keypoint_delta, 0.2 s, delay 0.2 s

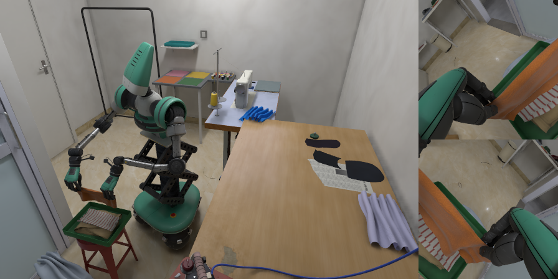R -792 1032 1180, 1 100 0, -2 0 -100, 0, tips 14 35 125, 21 49 125, 4 50 126, -13 48 122, -28 49 110. L -582 1030 1111, 0 100 1, 52 -1 85, 0, tips 16 -36 125, 23 -51 126, 4 -51 127, -12 -47 122, -28 -49 110. Base. Camera 1731, -1 51 86, 100 1 0

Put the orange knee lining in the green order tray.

R499539500501499500501499500t503521492i498488496m501495497r500499499l500500500 L500539500500501500500501500t501480492i497512495m500509495r500500500l500500500 B500500500
